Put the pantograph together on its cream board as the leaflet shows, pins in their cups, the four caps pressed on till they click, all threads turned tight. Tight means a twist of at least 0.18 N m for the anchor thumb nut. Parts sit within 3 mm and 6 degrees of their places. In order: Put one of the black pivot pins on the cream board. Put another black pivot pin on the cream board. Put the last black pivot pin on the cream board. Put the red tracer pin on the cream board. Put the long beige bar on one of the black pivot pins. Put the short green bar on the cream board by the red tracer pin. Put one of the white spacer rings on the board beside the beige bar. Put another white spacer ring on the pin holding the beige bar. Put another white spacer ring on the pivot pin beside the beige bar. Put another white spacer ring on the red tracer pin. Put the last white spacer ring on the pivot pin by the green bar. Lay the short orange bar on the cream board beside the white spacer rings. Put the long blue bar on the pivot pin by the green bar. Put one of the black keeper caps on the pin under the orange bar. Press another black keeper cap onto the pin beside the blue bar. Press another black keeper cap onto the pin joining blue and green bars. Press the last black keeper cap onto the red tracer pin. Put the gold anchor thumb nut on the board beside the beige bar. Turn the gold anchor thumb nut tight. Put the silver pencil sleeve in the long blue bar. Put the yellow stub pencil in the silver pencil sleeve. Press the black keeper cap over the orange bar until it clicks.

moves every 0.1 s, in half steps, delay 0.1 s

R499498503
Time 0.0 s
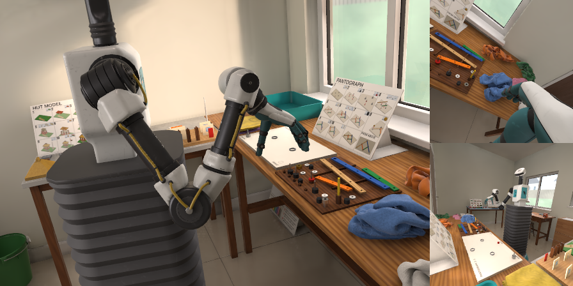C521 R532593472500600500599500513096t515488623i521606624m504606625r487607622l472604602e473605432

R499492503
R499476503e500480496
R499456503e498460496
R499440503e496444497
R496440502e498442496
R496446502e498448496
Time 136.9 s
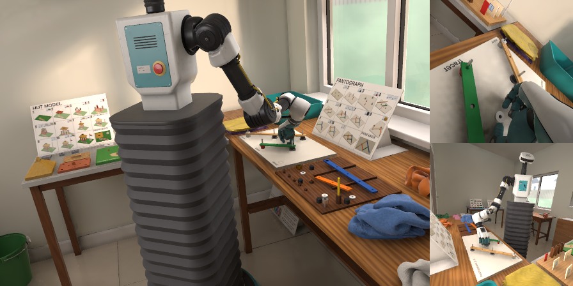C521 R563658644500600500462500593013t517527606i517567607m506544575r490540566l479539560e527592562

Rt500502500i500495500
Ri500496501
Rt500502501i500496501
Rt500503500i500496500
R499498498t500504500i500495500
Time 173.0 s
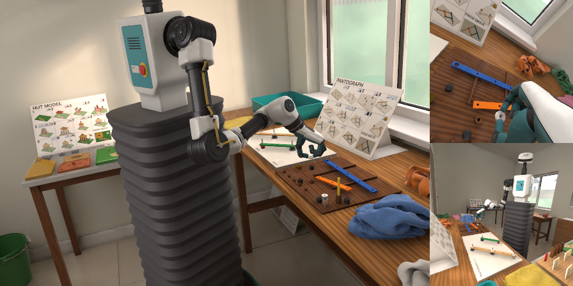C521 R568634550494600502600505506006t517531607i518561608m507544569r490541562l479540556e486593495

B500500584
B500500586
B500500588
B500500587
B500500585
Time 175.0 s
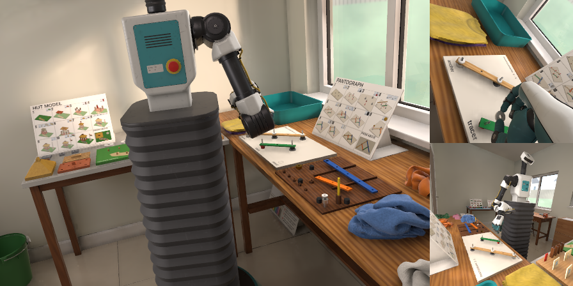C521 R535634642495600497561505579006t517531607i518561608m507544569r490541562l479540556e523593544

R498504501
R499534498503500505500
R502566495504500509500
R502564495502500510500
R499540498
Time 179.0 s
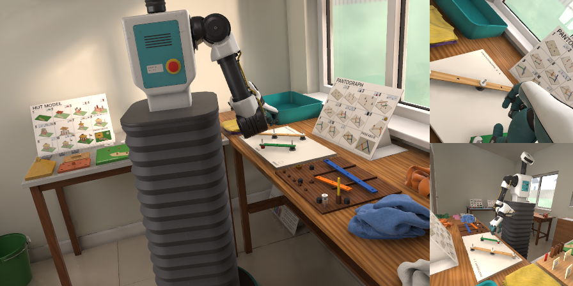C521 R543635648499600500583501556018t517524607i517570608m506543574r490540566l479539560e519597553

hold
hold
hold
hold
B500500499
B500500493
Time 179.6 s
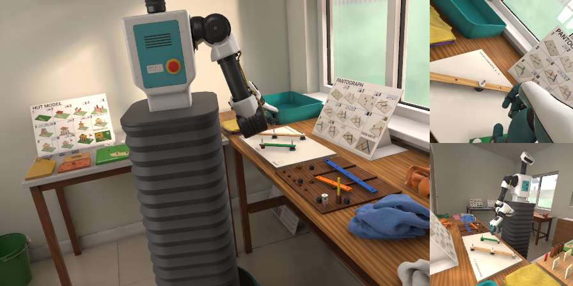C521 R544635648500600500583500555018t517524607i517570608m506543574r490540566l479539560e519597554

R498498501 B500500483
B500500473
B500500464
B500500455
B500500447
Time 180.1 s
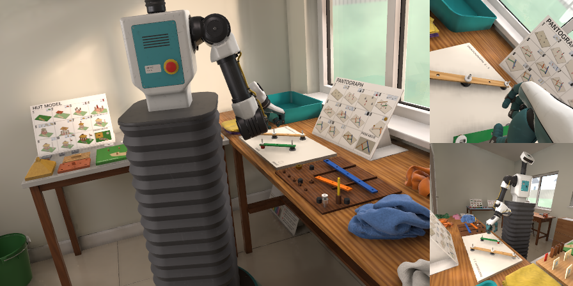C521 R551635640500600500588500548018t517524607i517570608m506543574r490540566l479539560e518597550

B500500440
B500500433
B500500428
B500500423
B500500419
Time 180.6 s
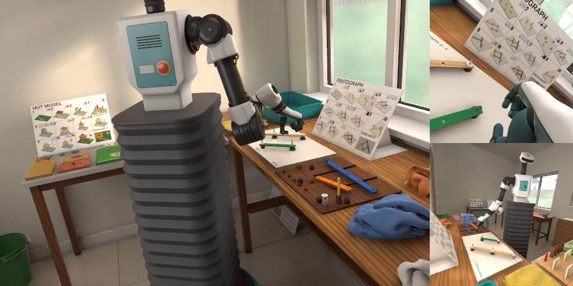C521 R568635611500600500597500524018t517524607i517570608m506543574r490540566l479539560e513597531

B500500416
B500500414
B500500414
B500500415
B500500416
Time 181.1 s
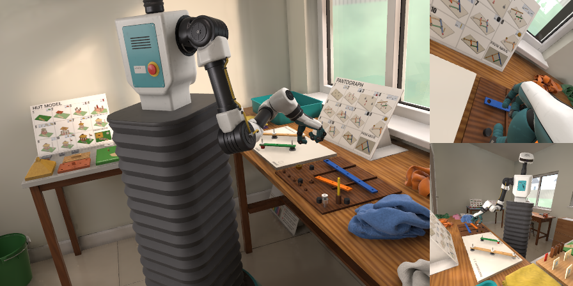C521 R578635577499600500600501496018t517524607i517570608m506543574r490540566l479539560e504597517

B500500419
B500500422
B500500428
B500500434
B500500439
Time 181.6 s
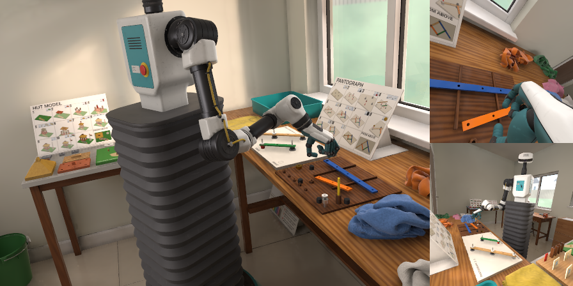C521 R577635538500600500594500466018t517524607i517570608m506543574r490540566l479539560e487597502

B500500447
B500500455
B500500464
B500500473
B500500482
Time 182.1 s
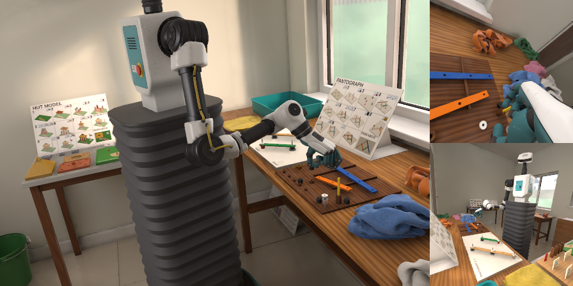C521 R572635520500600500588500453018t517524607i517570608m506543574r490540566l479539560e479597498

B500500492
hold
hold
R502520504 B500500500
R503546505
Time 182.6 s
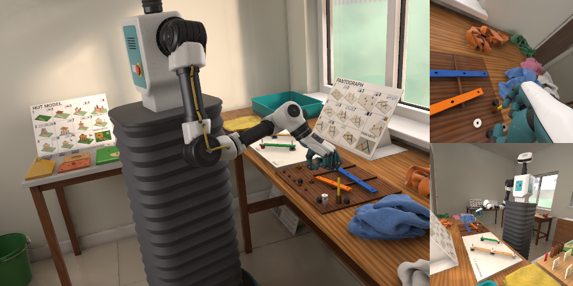C521 R572635517500600500587500451018t517524607i517570608m506543574r490540566l479539560e477597497

R503570507500502500500
R504578509
R503580507499502498500
R503572505499502498500
R500558504
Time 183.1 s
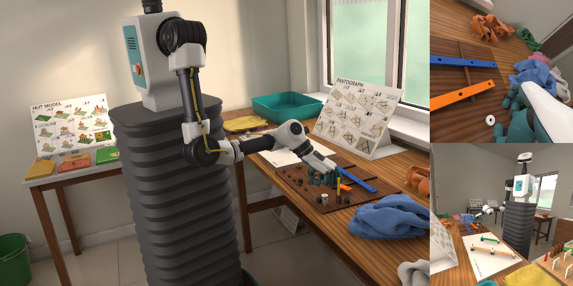C521 R572653518500600500587500450018t517524607i517570608m506543574r490540566l479539560e476598502

R499542503t500505500i500494500
R498526501
Ri501494500
R499502503t500502500i501494500
hold
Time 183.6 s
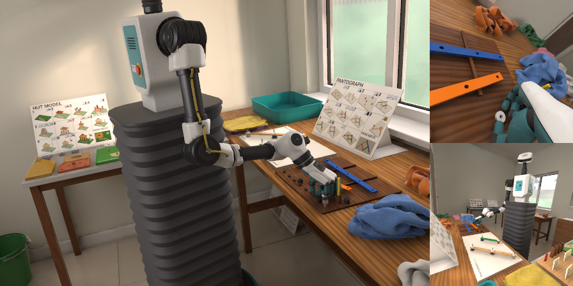C521 R573660519500600500586500450011t517528607i518565608m506543574r490540566l479539560e476599505

R499500503t500502500i500495500
Rt500503500i500495500
Ri500495500
R496498502t500500499i500498499l500500499
Rm500500498r500500498l500500498
Rm500500497r500500497
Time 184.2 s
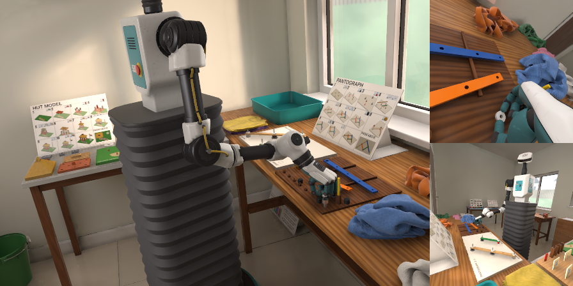C521 R573660519500600500586500450007t517530607i518560608m506543574r490540566l479539559e476599505

Rt501503499i501497499l500501498
hold
Rm500500498r500501498l500501498
R501498502
hold
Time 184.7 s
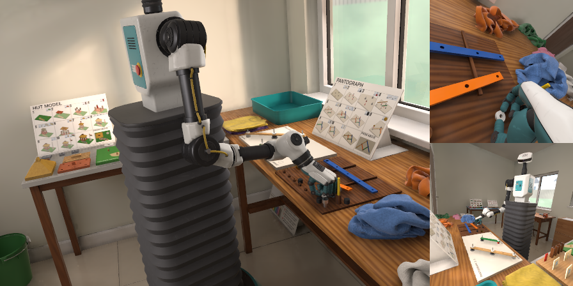C521 R572660519500600500586500450006t518531607i519561608m506543570r490540563l479540557e476599505

R501496502
R501492502
R501490502
R501490502
R498492501
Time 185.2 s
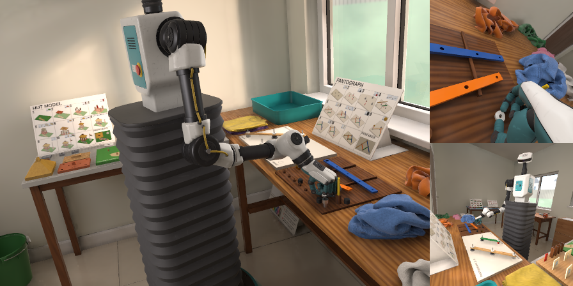C521 R573659519500600500586500450006t518531607i519561608m506543569r490541561l479540556e476599505

R498494501
hold
hold
R501484502t499501499
R501468502
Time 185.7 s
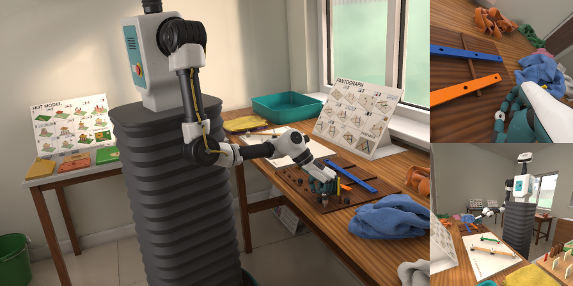C521 R572659519500600500586500450006t518531607i519561608m506543569r490541561l479540556e476599504

R501446502
R500432504
R506424513500492500500
R511428523501482502500
R518446533501470502500
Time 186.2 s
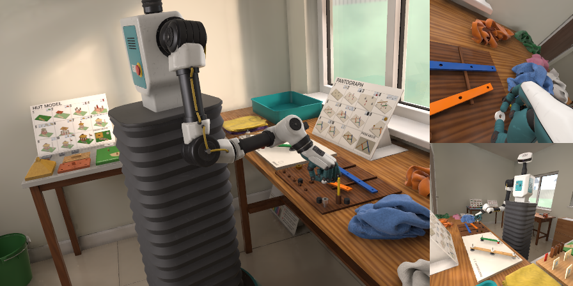C521 R573645520500600500588500452006t518531607i519561608m506543569r490541561l479540556e476598502

R522468541501462502500
R524488542501458502500
R524496542501458502500
R525498543502458504500
R523498544502458504500
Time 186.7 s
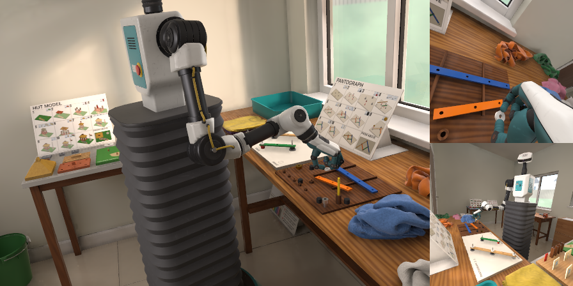C521 R578640529498600500598502481006t518531607i519561608m506543569r490541561l479540556e480598503

R524496546501458502500
R522496543503462501500
R516496530502476499500
hold
R500496504500498500500
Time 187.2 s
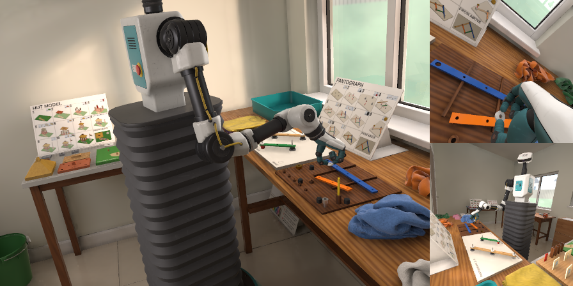C521 R583640537497600501600503509006t518531607i519561608m506543569r490541561l479540556e486598505

hold
hold
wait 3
B500500506
B500500517
B500500531
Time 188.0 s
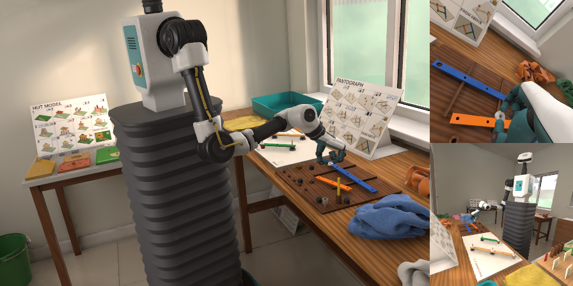C521 R583640539496600501599504511006t518531607i519561608m506543569r490541561l479540556e488598506

B500500543
B500500554
B500500563
B500500571
B500500576
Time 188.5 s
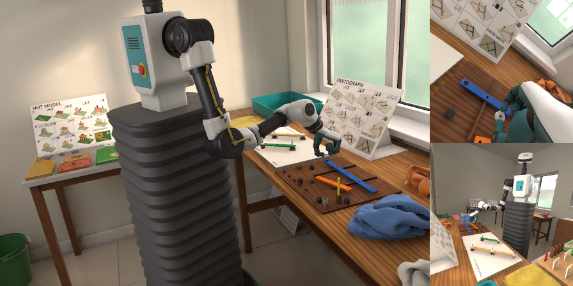C521 R585640560496600500596504526006t518531607i519561608m506543569r490541561l479540556e495598512

B500500580
B500500580
B500500579
R498498501 B500500576
B500500570
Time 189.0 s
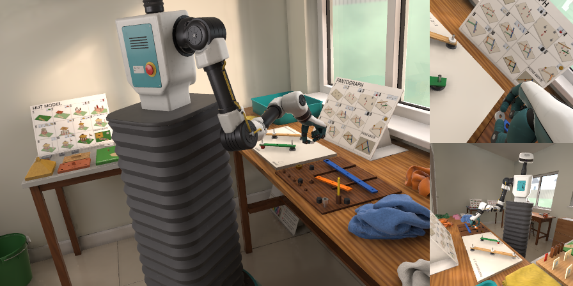C521 R580640597496600499585504552006t518531607i519561608m506543569r490541561l479540556e507598526

B500500563
B500500553
B500500542
B500500531
B500500518
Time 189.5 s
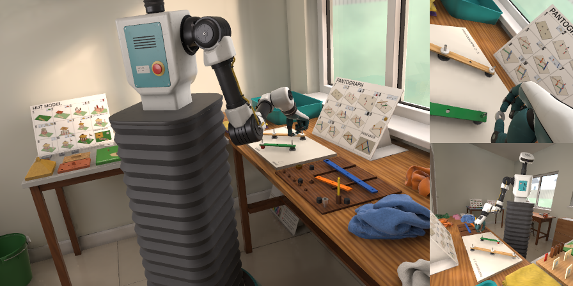C521 R568640625497600498572504570006t518531607i519561608m506543569r490541561l479540556e513598540

hold
hold
hold
hold
hold
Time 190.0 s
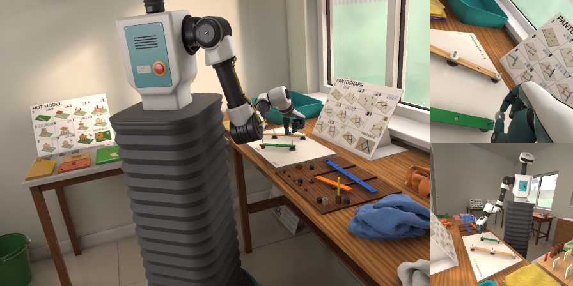C521 R567640627497600498570504571006t518531607i519561608m506543569r490541561l479540556e513598541

R497504495
R498512490
R498518490
R500518496
R499518498
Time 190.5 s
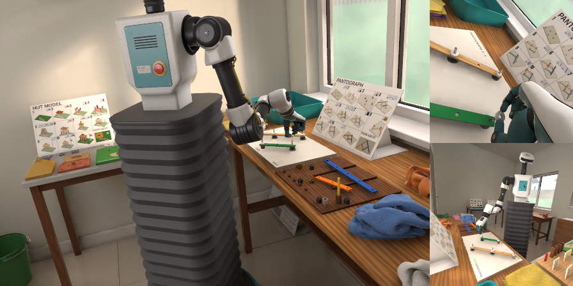C521 R567643626497600498570504571006t518531607i519561608m506543569r490541561l479540556e513598539

R498518501
R498514501
R498512501
R498508501
R498506501
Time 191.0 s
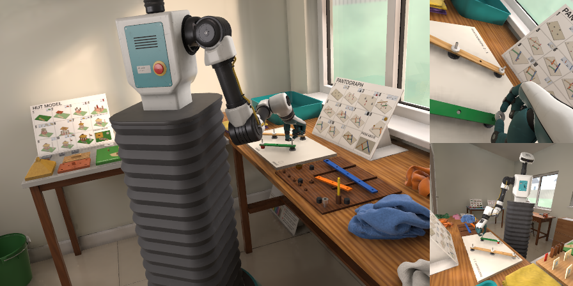C521 R567647626497600498570504571006t518531607i519561608m506543569r490541561l479540556e512598539

R498502501
hold
hold
R498506501
R498514501
R498520501
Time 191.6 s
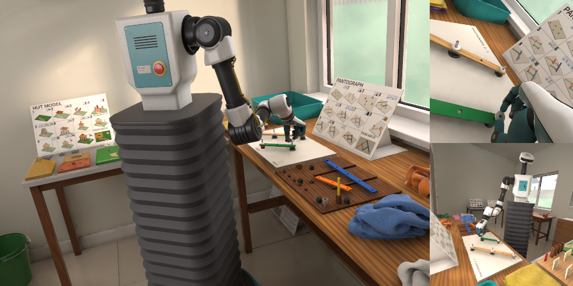C521 R567648626497600498570504571006t518531607i519561608m506543569r490541561l479540556e512598540

R498516501
R498512501
R498506501
R498504501
R498500501
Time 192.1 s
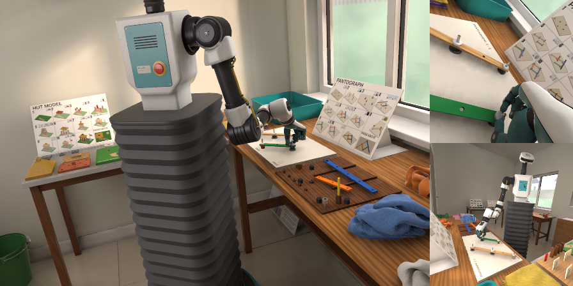C521 R567652626497600498570504571006t518531607i519561608m506543569r490541561l479540556e511599540

Rt500501500i500499500
R498494501t500499500i500501500
Rt500496501i500503500
Rt500494501i500506500
Rt500496500i499507500m500500502r500500502l500500502
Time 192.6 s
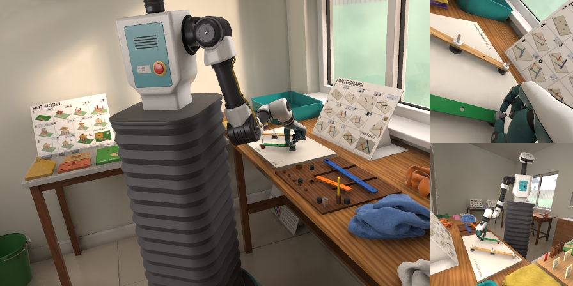C521 R567652626497600498570503571008t518530607i519562609m506543569r490541561l479540556e511599540

Ri499504499m500500504
hold
R500496500m500500503r500500502l500500502
R498492501
R498480501t499498499i499502500r499500502
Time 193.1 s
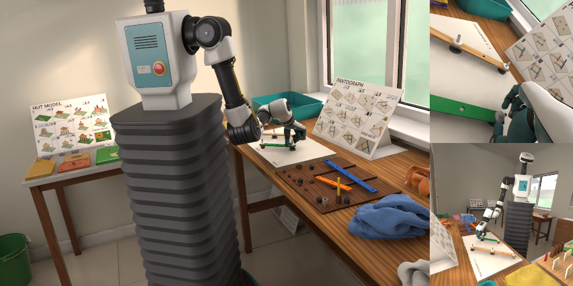C521 R567652626497600498570504571015t518526607i518567608m506543573r491541564l478540558e511599540

R497466499500498500500l500499501
R507460488499494498500r500499501
R521466470497486495500
R536476454496478491500l501500500
R541486445495472489500
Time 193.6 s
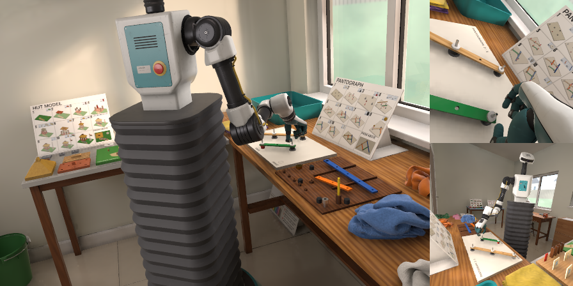C521 R569646623498600498567503574018t517524606i517569608m506543574r490540566l478539560e514597536

R541492445496472491500
R536496450497478493500
R526496466497486495500
R511498481
R502498495
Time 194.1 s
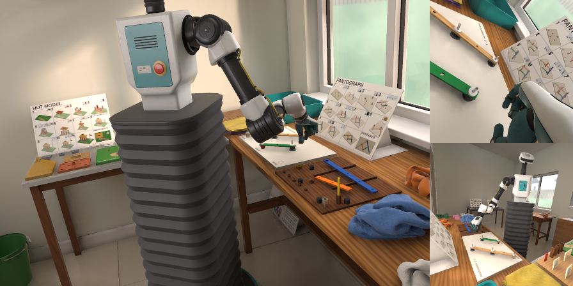C521 R578644611506600495552501585018t517524606i517569608m506543574r490540566l479539559e528589521

hold
hold
B500500497
B500500488
B500500474
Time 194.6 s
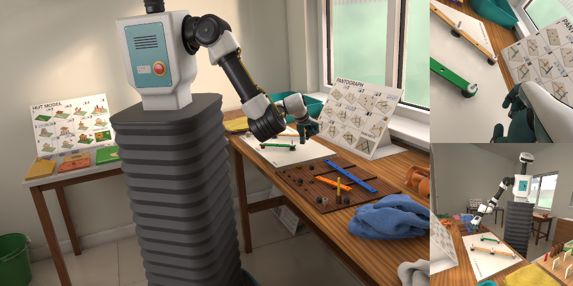C521 R579644610506600495552501586018t517524606i517569608m506543574r490540566l479539559e528589520

B500500459
B500500446
B500500436
B500500428
B500500424
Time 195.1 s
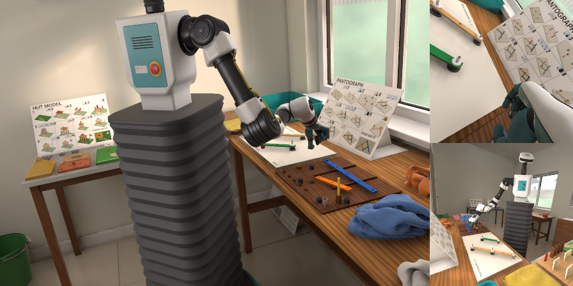C521 R585644590505600494564502576018t517524606i517569608m506543574r490540566l479539559e521589509

B500500422
B500500423
B500500428
B500500435
B500500444
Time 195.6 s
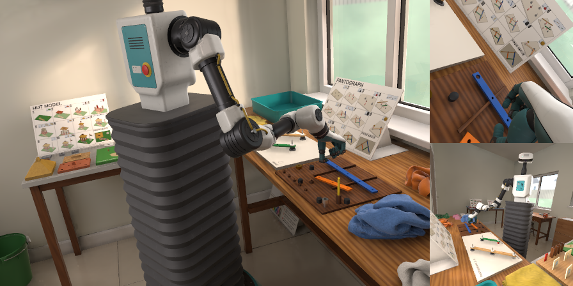C521 R588644553503600493583501556018t517524606i517569608m506543574r490540566l479539559e505589492

B500500456
B500500470
B500500485
hold
hold
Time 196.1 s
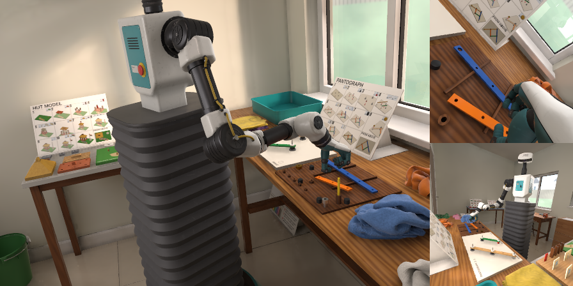C521 R585644533502600492590501544018t517524606i517569608m506543574r490540566l479539559e495589485

R499518507 B500500500
R496540511
R493556514
R495556513
R496550511
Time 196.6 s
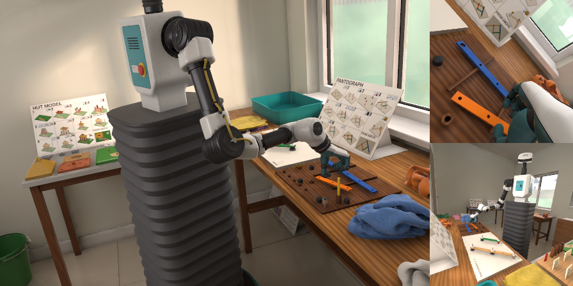C521 R585651535502600492590502544018t517524606i517569608m506543574r490540566l479539559e493592490

R499538507500498500500t501505500i501495500
R499522503
R500508500i501495500
Ri500495500
R498498501t500501500i500495500
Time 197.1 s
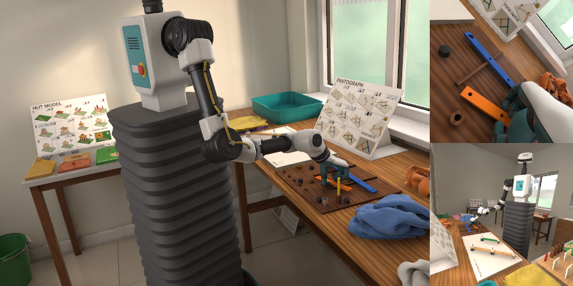C521 R585659536502600492589502545011t518528606i518565608m506543574r490540566l479539559e492594495

Rt500502500i501495500
R499498503i500499500
Ri500497498
Rt500504498i500495497m500500497r500500497l500500497
Rt500506497i501492496
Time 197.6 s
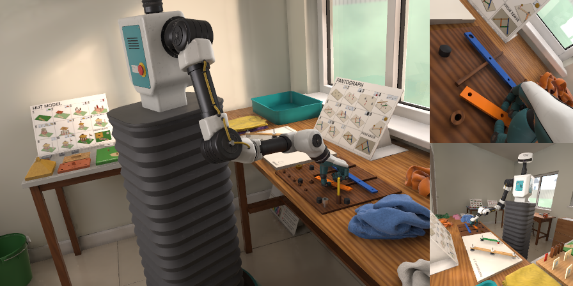C521 R585659536502600492589502545008t518530606i518561608m506543574r490540566l479539559e492594495

R501492502m500500497r500500497
R501480502t501507497i502491496m500500497r500500497l501501498
R498468501500496500500m500500497r500500497l501501498
R498464501500486500500m500500497r500500497l501501498
R498466501500474500500m500500497r500500497l500500498
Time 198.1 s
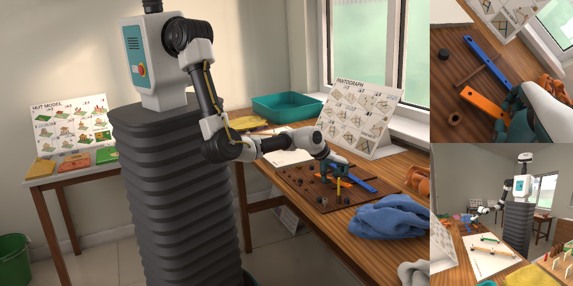C521 R585656536503600492589501546006t518532606i519561608m506543569r490540561l479540555e492593493

R500472500503464501500
R498476501504460503500m500500497r500501497l500500498
R498480501504460503500
R499482503503460501500
R501482502503460501500m500501498r499501499l500501499
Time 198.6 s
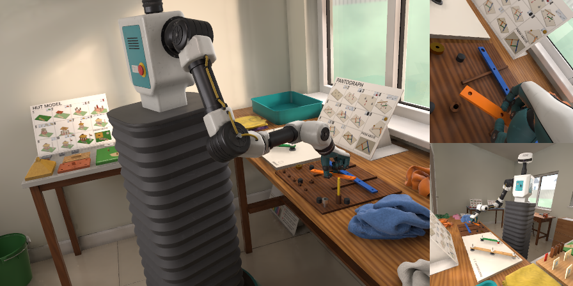C521 R585650536503600495572501570006t518532606i519561608m506543565r491541557l479540552e497588484

R501482502504458503500
R500482500502458504500
R498484501502460504500m500501499r500502499l500501499
R498482501502460504500
R499482503504460503500
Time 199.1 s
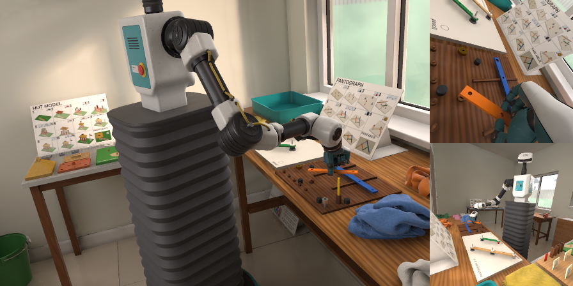C521 R585647536503600497545501590006t518532606i519561608m506545562r490542556l478542551e505581478

R501480502502460504500
R499482503502460504500
R497480504502460504500
R496482506502458504500
R494484510502458504500
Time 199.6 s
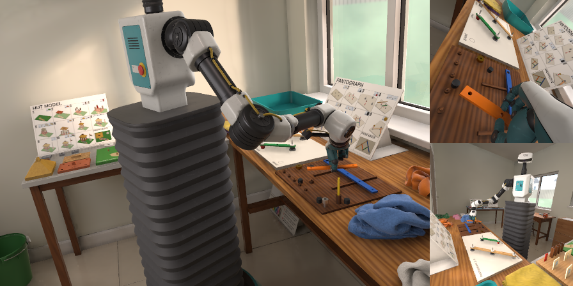C521 R584643536501600500513500599006t518532606i519561608m506545562r490543556l478542551e514576477

R492488511502468504500
R493494508501482502500
hold
hold
hold
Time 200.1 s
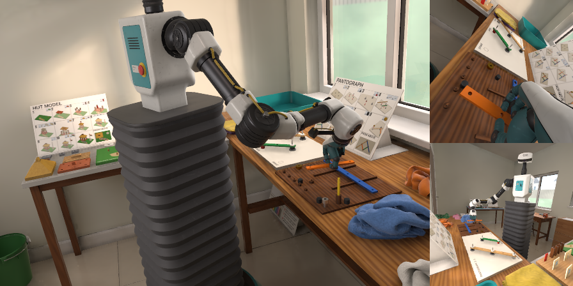C521 R583642537500600501494499600006t518532606i519561608m506545562r490543556l478542551e517577480

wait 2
B500500502
B500500509
B500500519
B500500529
B500500539
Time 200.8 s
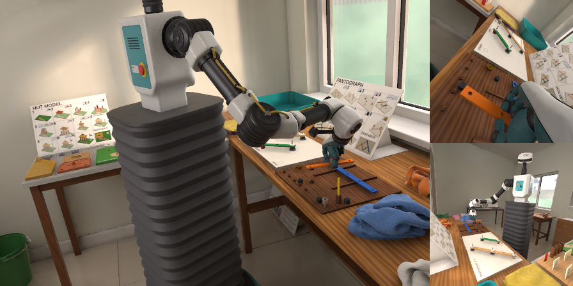C521 R584642541500600501492499600006t518532606i519561608m506545562r490543556l478542551e519577482

B500500549
B500500558
B500500565
B500500570
B500500576
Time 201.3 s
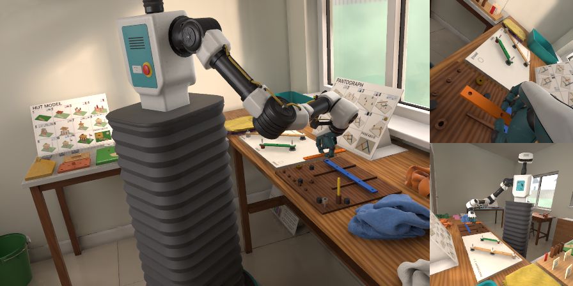C521 R585642569499600501471499596006t518532606i519561608m506545562r490543556l478542551e536577500

B500500581
B500500583
B500500585
B500500585
B500500583
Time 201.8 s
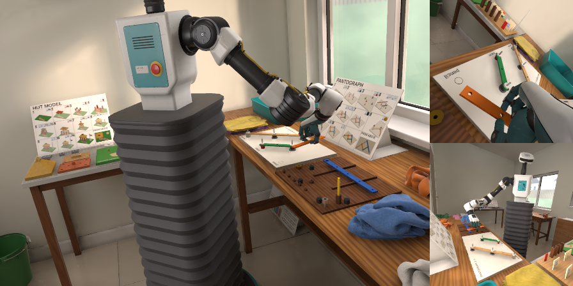C521 R578642603499600500447499585006t518532606i519561608m506545562r490543556l478542551e547577522

R498496501 B500500580
B500500577
B500500572
B500500565
B500500557
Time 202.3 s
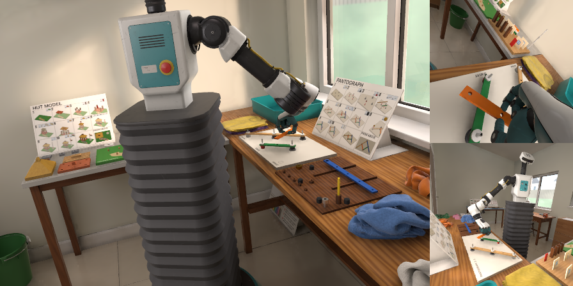C521 R559642640499600500424499565006t518532606i519561608m506545562r490543556l478542551e555577555

B500500550
B500500541
B500500532
B500500521
B500500510
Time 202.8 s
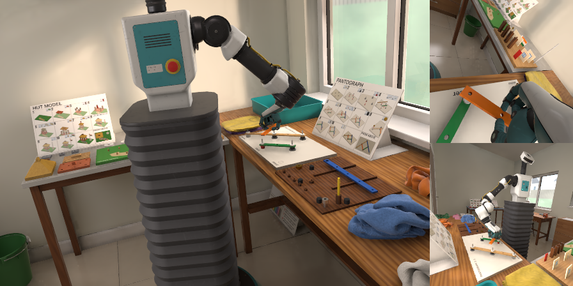C521 R545642656499600500415499552006t518532606i519561608m506545562r490543556l478542551e554577570

hold
hold
R498510501 B500500500
R500522504503502501500
R498526505
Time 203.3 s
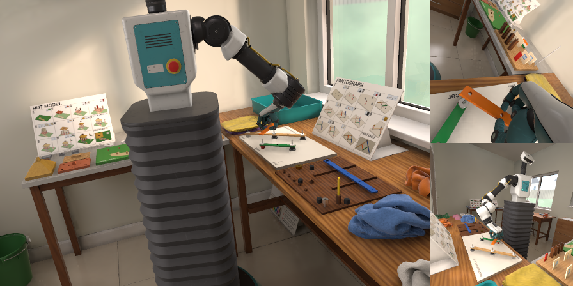C521 R544643657499600500414499551006t518532606i519561608m506545562r490543556l478542551e553578571

R499520503
R497516499
R497514499
R497508499
hold
